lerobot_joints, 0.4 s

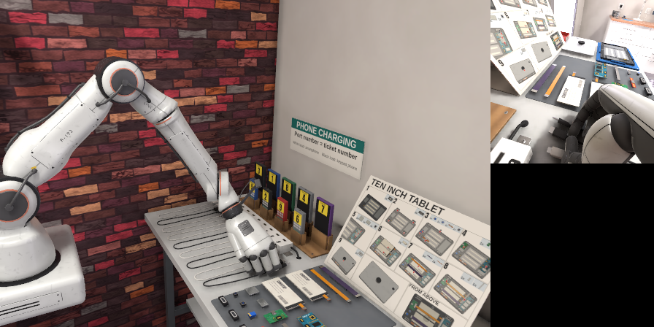R joints -2 40 106 120 -45 -3, 700 -106 -2, 42 2 -91, -7 -100 -6, 0, tips 25 56 155, 27 76 157, 9 62 105, -14 57 94, -30 55 84. Torso joints 568. Base. Camera 134 -944 662, 46 83 -32, 88 -48 3
{"j1.pos": -2.4, "j2.pos": 40.3, "j3.pos": 105.6, "j4.pos": 120.4, "j5.pos": -44.9, "j6.pos": -2.7, "grip.pos": 0, "thumb_x.pos": 24.7, "thumb_y.pos": 55.8, "thumb_z.pos": 154.6, "index_x.pos": 26.6, "index_y.pos": 75.6, "index_z.pos": 156.6, "middle_x.pos": 9.3, "middle_y.pos": 62.0, "middle_z.pos": 105.2, "ring_x.pos": -14.3, "ring_y.pos": 57.0, "ring_z.pos": 93.5, "little_x.pos": -30.3, "little_y.pos": 55.4, "little_z.pos": 84.2, "t1.pos": 568.4, "forward.pos": 0.0, "left.pos": 0.0, "turn_left.pos": 0.0}

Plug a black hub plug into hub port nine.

{"j1.pos": -2.3, "j2.pos": 39.9, "j3.pos": 105.6, "j4.pos": 121.0, "j5.pos": -45.0, "j6.pos": -3.4, "grip.pos": 0, "thumb_x.pos": 25.7, "thumb_y.pos": 68.8, "thumb_z.pos": 148.6, "index_x.pos": 28.6, "index_y.pos": 63.6, "index_z.pos": 150.6, "middle_x.pos": 9.4, "middle_y.pos": 61.3, "middle_z.pos": 96.5, "ring_x.pos": -14.1, "ring_y.pos": 56.8, "ring_z.pos": 86.4, "little_x.pos": -29.0, "little_y.pos": 56.7, "little_z.pos": 77.1, "t1.pos": 568.4, "forward.pos": 0.0, "left.pos": 0.0, "turn_left.pos": 0.0}
